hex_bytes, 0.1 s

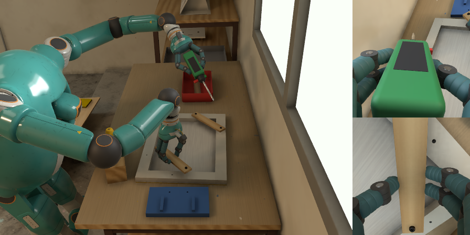R -55 801 1043, -1 100 2, -78 0 -63, 27, tips 0 -22 145, 12 23 146, -12 22 146. L 45 574 1293, 44 57 -69, -89 38 -25, 35, tips 0 27 144, 12 -26 146, -12 -26 146. Base. Camera 870, -3 52 85, 100 5 0

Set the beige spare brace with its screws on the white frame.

78585282E7FD8017DEE86800800800800800800800800800800800800800800800D6B800800800800800800800800800800800800
